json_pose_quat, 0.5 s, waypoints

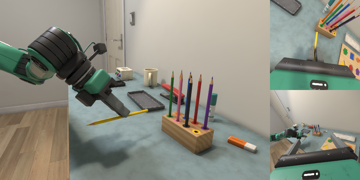R 507 -474 1104, 73 65 -22, 65 -76 -7, 110. L 663 -114 870, 67 -8 -74, 25 -91 32, 7. Camera 552 -484 1050, 34 89 -30, 93 -36 0
{"right": {"position": [0.507, -0.474, 1.104], "rotation": [0.244, -0.739, -0.251, -0.576], "gripper": 0.110}, "left": {"position": [0.663, -0.114, 0.870], "rotation": [0.110, 0.915, 0.179, 0.345], "gripper": 0.007}}

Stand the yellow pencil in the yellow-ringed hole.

{"left": {"position": [0.686, -0.143, 0.909], "rotation": [0.246, 0.765, 0.521, 0.287], "gripper": 0.000}}
